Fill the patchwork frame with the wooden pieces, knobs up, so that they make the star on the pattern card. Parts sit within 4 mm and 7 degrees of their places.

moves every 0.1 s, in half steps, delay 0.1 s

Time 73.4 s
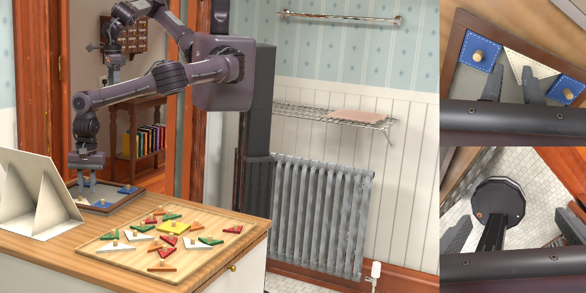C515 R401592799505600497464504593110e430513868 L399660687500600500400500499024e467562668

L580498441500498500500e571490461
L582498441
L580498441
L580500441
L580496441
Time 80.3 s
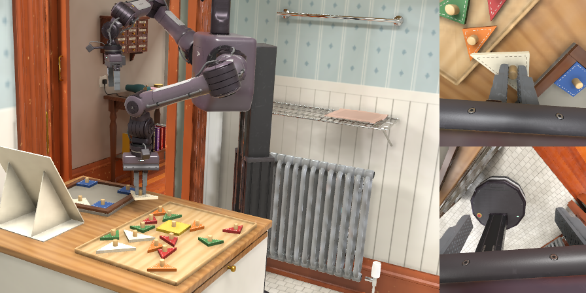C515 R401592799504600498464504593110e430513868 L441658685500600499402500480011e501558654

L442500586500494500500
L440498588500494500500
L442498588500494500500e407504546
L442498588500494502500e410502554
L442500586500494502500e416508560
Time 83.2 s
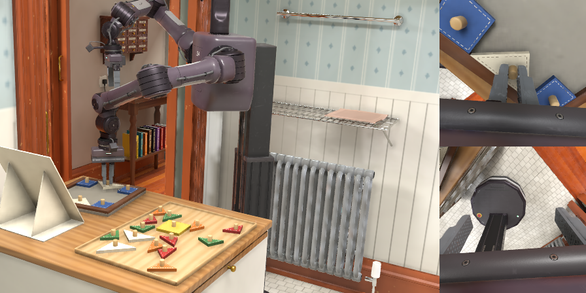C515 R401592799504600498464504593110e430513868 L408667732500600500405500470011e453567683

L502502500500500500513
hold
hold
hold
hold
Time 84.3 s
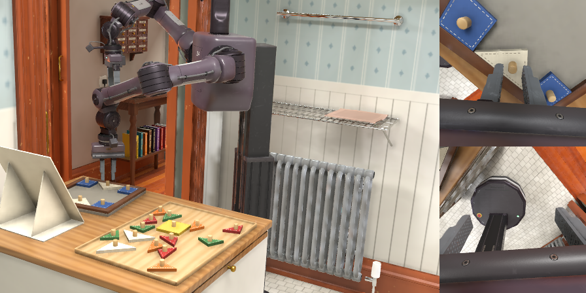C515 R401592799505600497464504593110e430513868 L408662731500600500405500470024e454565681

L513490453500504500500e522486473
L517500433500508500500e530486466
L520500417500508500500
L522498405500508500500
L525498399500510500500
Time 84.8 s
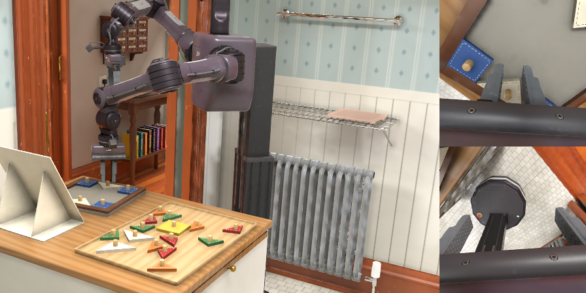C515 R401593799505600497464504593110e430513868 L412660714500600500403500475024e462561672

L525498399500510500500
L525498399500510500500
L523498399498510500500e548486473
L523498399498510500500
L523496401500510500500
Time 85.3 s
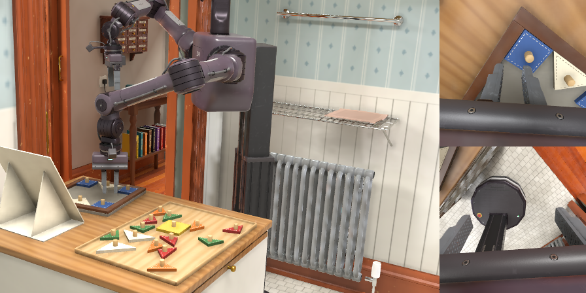C515 R401592799504600498464504593110e430513868 L418660686500600500401500485024e478558661

L525498399500510500500
L525498399500510500500
L525498401498510500500
L523498401498510500500
L523496401500510500500e512494497
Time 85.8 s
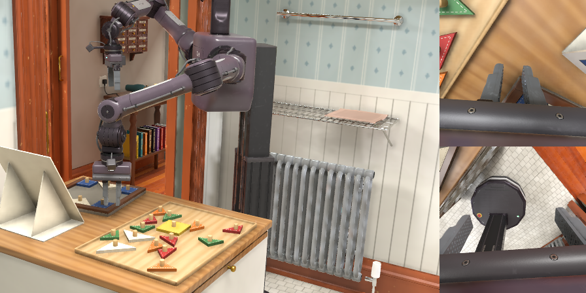C515 R402592799504600498464504593110e430513868 L425660658500600500400500495024e491558657

L523496401500510500500e504494496
L523496401498510500500e498500498
L525498401498510500500e490500501
L525498403500510500500
L520500411500508502500
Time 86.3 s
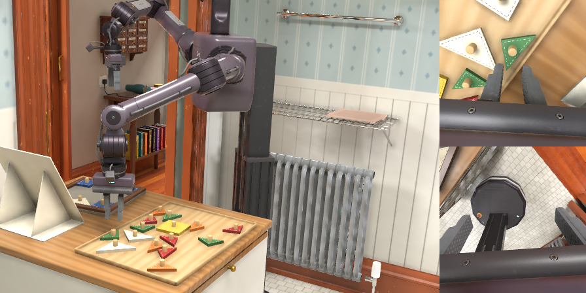C515 R401592799504600498464504593110e430513868 L431660630500600500400500504024e493557656

L517506423498508502500
L516510439498506500500e467526512
L511512457498504500500
L508510474
L505506486498502500500
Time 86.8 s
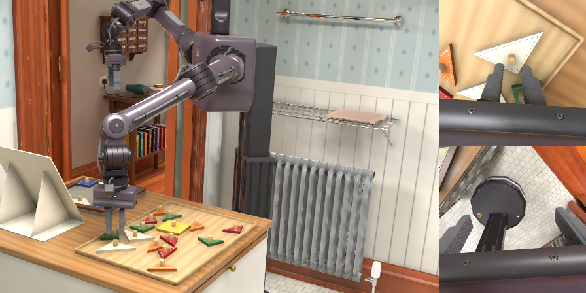C515 R401592799504600498464504593110e430513868 L435663612500600500401500510024e487561658

L504502496
hold
hold
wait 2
L504496506
hold
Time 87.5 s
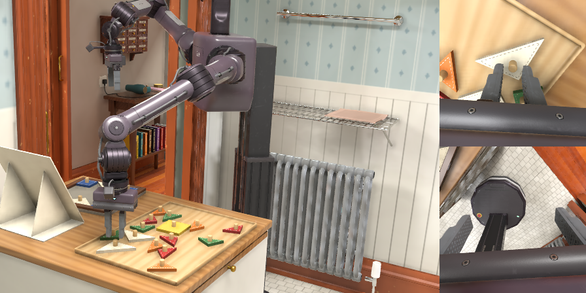C515 R401592799504600498464504593110e430513868 L435664611500600500401500511024e485562659

hold
hold
L500510504
L500522504
L502524504
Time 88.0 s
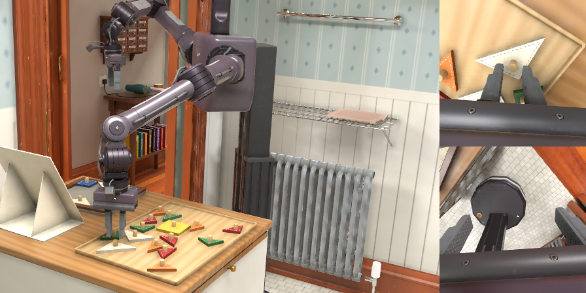C515 R402592799504600498464504593110e430513868 L435664611500600500401500511024e485563659

L502518504
L504510504
L502504502
hold
hold
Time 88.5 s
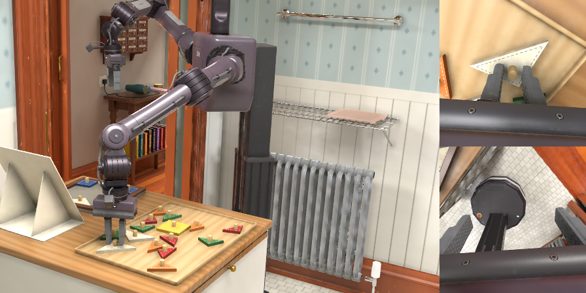C515 R401592799504600498464504593110e430513868 L435669611500600500401500511024e483566660

hold
L504498504500500500476
hold
hold
hold
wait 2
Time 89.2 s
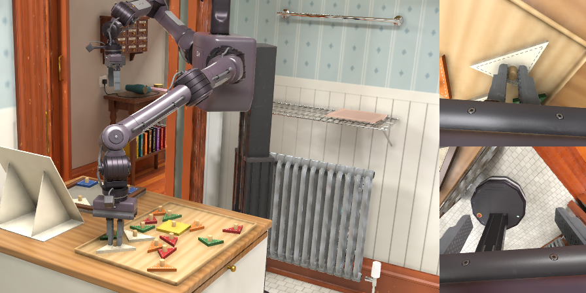C515 R401592799504600498464504593110e430513868 L435670611500600500401500511012e483566660

hold
hold
L502480502
L502464504
L501452510500498500500
L501448518500496500500
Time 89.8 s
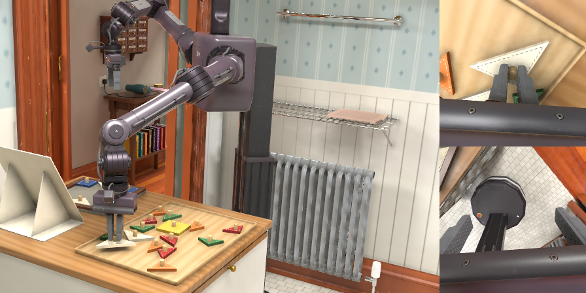C515 R401592799504600498464504593110e430513868 L435665611500600500401500511011e485564659

L500458534500492500500
L496474554500486500500
L491488576500480500500
L488496591500474500500
L487498601502472500500
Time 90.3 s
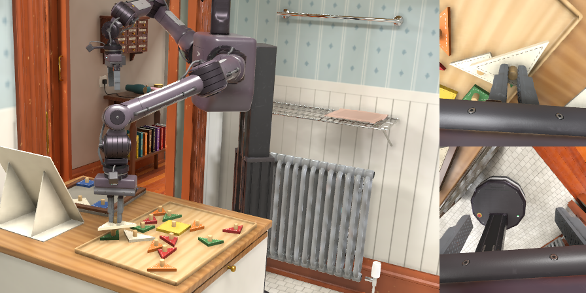C515 R402592799504600498464504593110e430513868 L433658625500600499400500497011e494558656

L487498607502470500500
L487500609500470500500e496496500
L487500609500470500500
L484498611502470500500
L484498611502468500500
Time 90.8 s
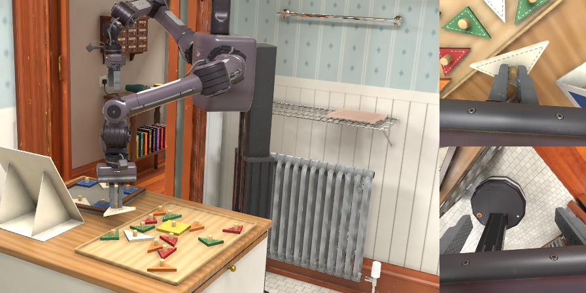C515 R401592799504600498464504593110e430513868 L428658654500600499405499469011e497558655

L487498609500468500500
L487498609500470500500
L487500609502470500500e451504515
L485500607502470500500
L487500599500472500500
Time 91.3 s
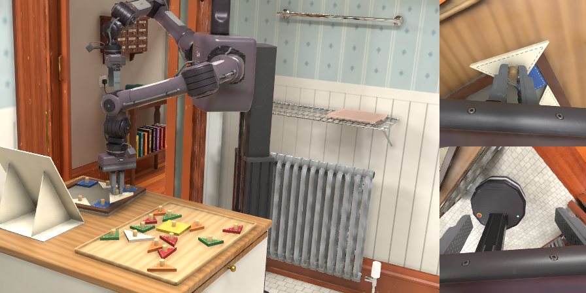C515 R401593799504600498464504593110e430513868 L424658684500600500418500443011e488560657

L488502587500474500500
L493506570500480500500
L494506552500486500500
L498506532502492500500
L499502518502496500500
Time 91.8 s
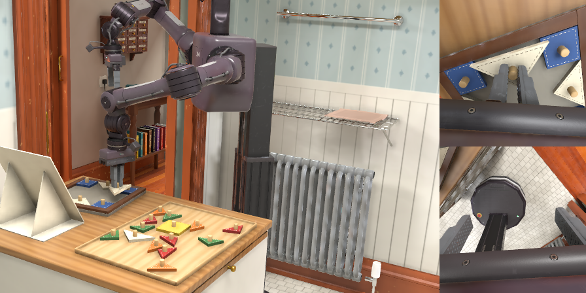C515 R401592799504600498464504593110e430513868 L421659702500600499430499429011e476563663

L501500508
hold
hold
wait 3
L500500498
hold
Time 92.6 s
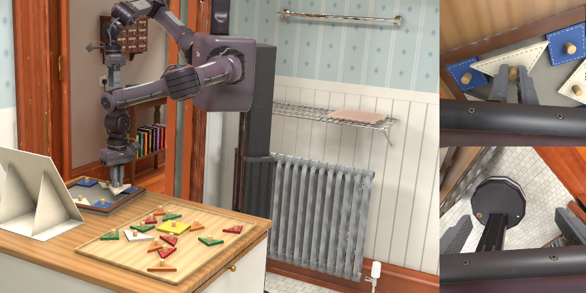C515 R401592799504600498464504593110e430513868 L420660704500600500431500428011e475564663

hold
hold
L502512502500498500500
L500524502
L500526500
L502520500
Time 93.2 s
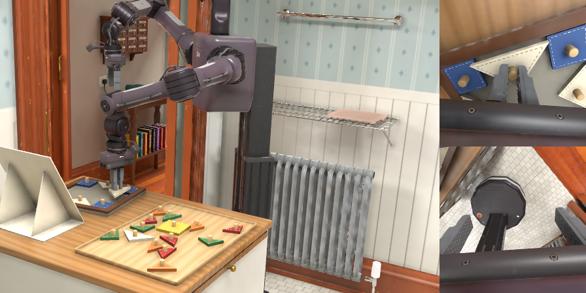C515 R401592799504600498464504593110e430513868 L420663704500600500432500427011e475565664

L504516500
L504512500
L502508500
L504506500
hold
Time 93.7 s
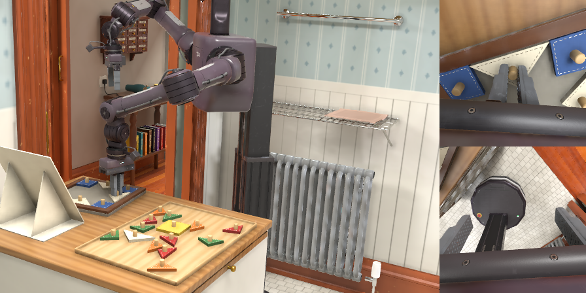C515 R401592799504600498464504593110e430513868 L420668704500600500432500427011e474567664

L502500500500500500513
hold
L502500502
hold
hold
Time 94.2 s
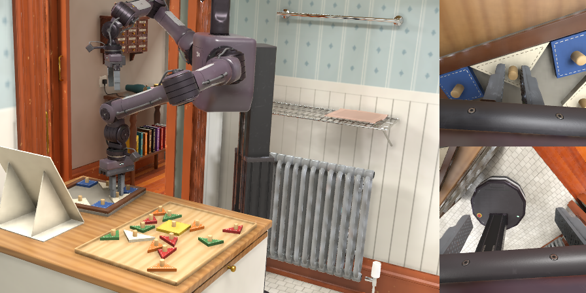C515 R401592799504600498464504593110e430513868 L420668704500600500432500427024e474568664

hold
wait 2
L502484500e498488500
L502470500e500482498
L502462496500502500500e502480496
L507462488500504500500
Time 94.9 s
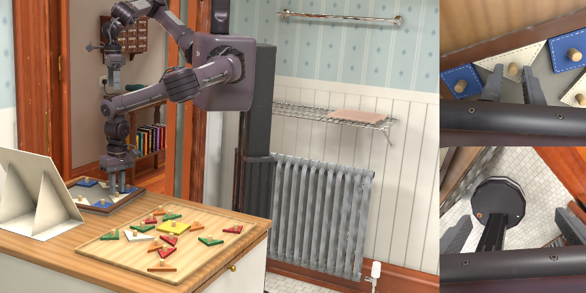C515 R401592799504600498464504593110e430513868 L420664704500600501431500427024e475565664

L512474473500510500500
L517490453500518500500
L525498434500524500500
L529498420500528500500
L532498410498532500500
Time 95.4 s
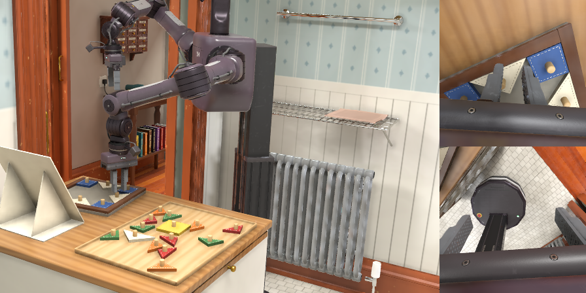C515 R401592799504600498464504593110e430513868 L425660691500600501421500439024e483562660

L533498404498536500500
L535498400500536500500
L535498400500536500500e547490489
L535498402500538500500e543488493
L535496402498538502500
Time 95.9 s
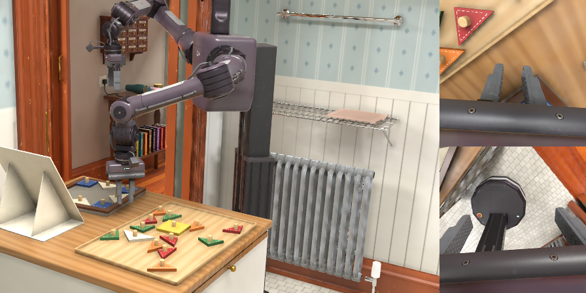C515 R401592799504600498464504593110e430513868 L434660664500600500405501469024e499560655

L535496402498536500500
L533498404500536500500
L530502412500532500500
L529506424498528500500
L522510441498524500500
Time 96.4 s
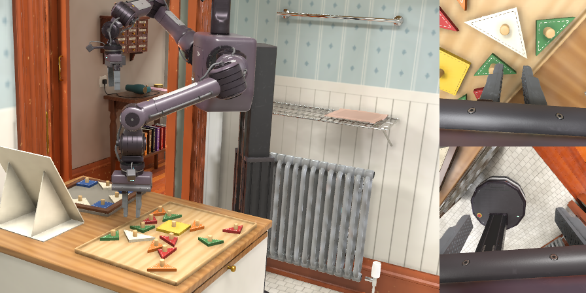C515 R402592799504600498464504593110e430513868 L443660638500600500400500501024e508559654

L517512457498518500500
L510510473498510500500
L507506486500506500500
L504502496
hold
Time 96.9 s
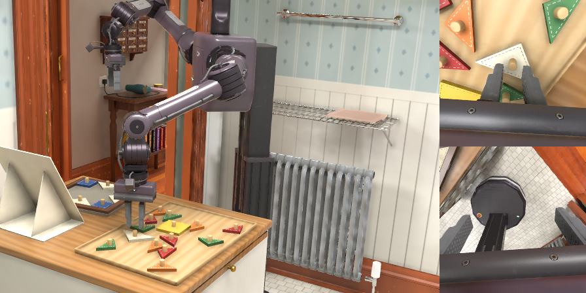C515 R401592799504600498464504593110e430513868 L446663629500600500401500513024e507560654

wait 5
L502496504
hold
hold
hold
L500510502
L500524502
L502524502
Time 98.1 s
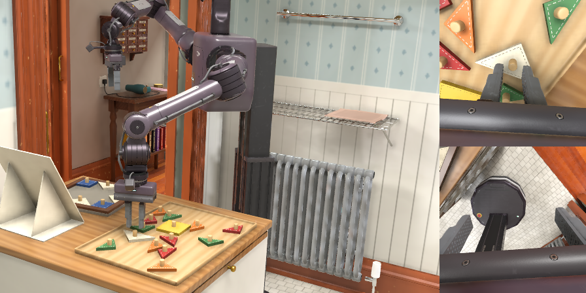C515 R402592799504600498464504593110e430513868 L446664629500600500401500513024e507560654

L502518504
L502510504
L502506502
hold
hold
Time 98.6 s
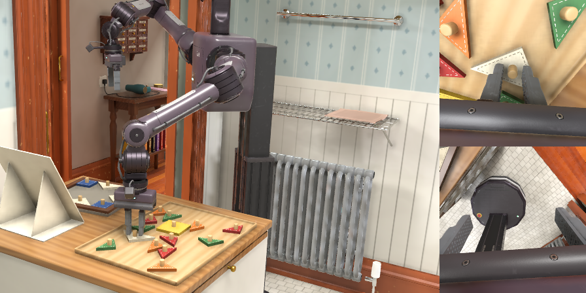C515 R401592799504600498464504593110e430513868 L446669629500600500401500513024e505562654

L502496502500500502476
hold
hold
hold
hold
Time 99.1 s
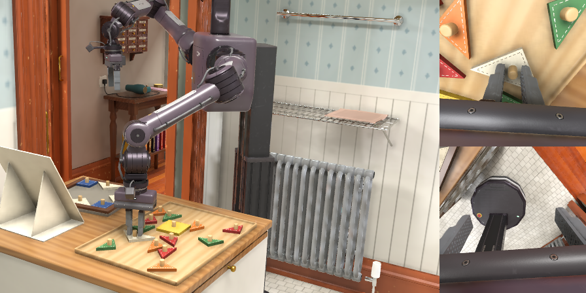C515 R401592799504600498464504593110e430513868 L446669629500600500401500513013e506562654

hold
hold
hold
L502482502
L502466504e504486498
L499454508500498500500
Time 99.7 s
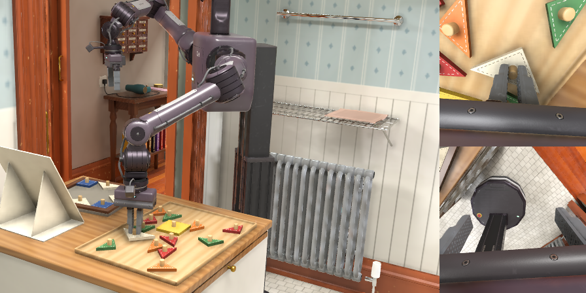C515 R401592799504600498464504593110e430513868 L446667629499600500401499513011e506561654

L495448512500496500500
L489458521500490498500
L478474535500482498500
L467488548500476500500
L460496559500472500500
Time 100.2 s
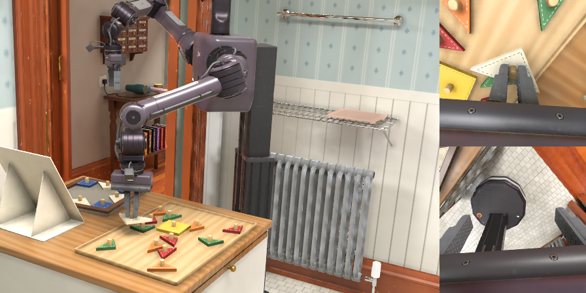C515 R402592799504600498464504593110e430513868 L442657634500600500400500503011e508558654

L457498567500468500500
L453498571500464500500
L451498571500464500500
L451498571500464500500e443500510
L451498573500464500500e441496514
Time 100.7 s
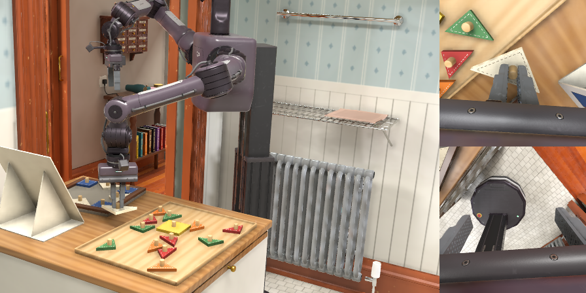C515 R401592799504600498464504593110e430513868 L429657652500600500404500471011e498559655

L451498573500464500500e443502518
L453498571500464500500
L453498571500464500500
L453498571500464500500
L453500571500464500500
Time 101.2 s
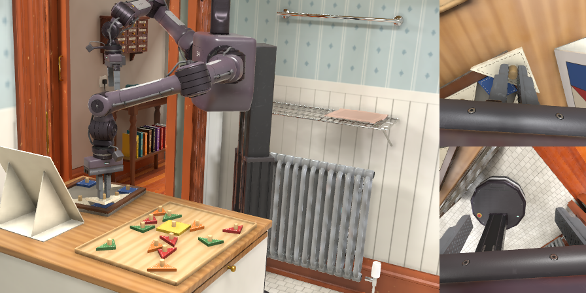C515 R401592799504600498464504593110e430513868 L415658672500600500420500440011e483560659

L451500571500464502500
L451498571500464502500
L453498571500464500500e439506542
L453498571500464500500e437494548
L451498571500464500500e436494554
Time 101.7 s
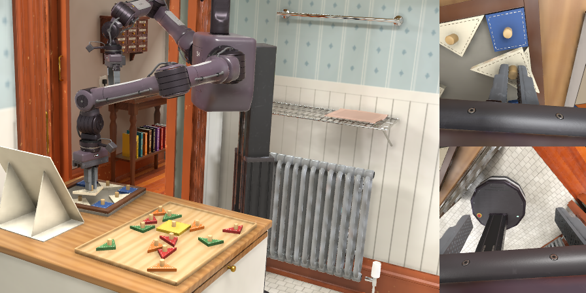C515 R401592799504600498464504593110e430513868 L402658689500600500442500418011e468563668

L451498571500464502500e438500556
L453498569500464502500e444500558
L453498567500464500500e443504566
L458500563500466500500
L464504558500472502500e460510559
